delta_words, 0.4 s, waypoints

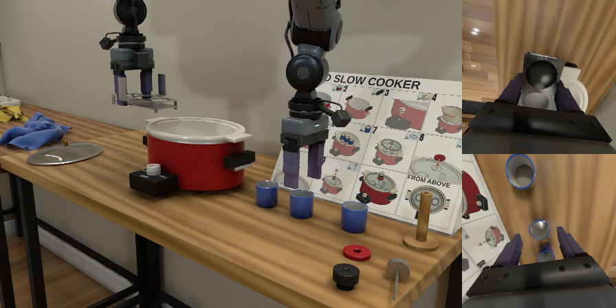R 144 287 878, 0 100 0, -68 0 -73, 71. L -239 171 1141, 0 100 0, 69 0 73, 62. Base. Camera 369, 0 26 96, 100 0 0

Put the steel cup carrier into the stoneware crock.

R right 0 L right 109 down 7 near 10 tipaway 0 close 12 B500500500
